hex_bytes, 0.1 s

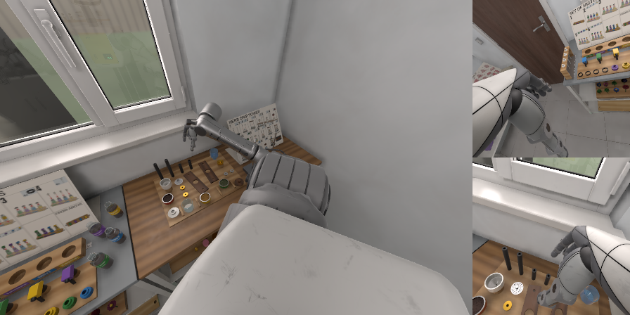R -243 502 619, -33 91 -23, -56 0 83, 48, tips 11 6 134, 16 95 136, 7 47 80, -11 43 72. L -570 402 -388, 0 100 0, 91 0 -41, 104, tips 9 10 133, 25 -112 135, 6 -113 135, -11 -113 131. Base. Head -66 44. Camera 774, 0 70 72, 100 0 0

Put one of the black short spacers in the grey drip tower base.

793824901800800800A9F8078298017FF7DC7FB800800800800800800800800800800800800000800800800800800800800800800800800800800800800800800
